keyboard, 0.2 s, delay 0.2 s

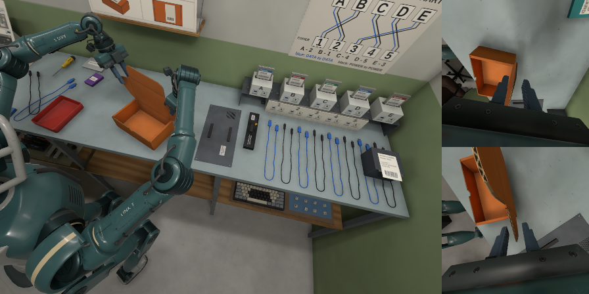R -127 614 530, -30 94 19, 56 1 83, 28. L -354 612 684, 28 94 -19, 56 0 83, 28. Base. Camera 779, 7 86 51, 100 -8 0

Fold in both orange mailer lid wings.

R> x28 L> x28
